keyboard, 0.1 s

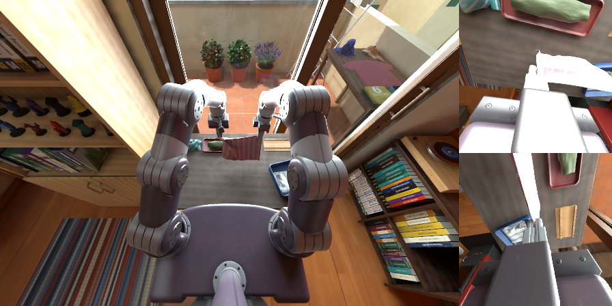R 157 624 506, 0 100 -1, 0 1 100, 3. L -51 625 515, 0 100 1, 100 0 0, 2. Base. Head 0 57. Camera 899, 0 84 54, 100 0 0

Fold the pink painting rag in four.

-
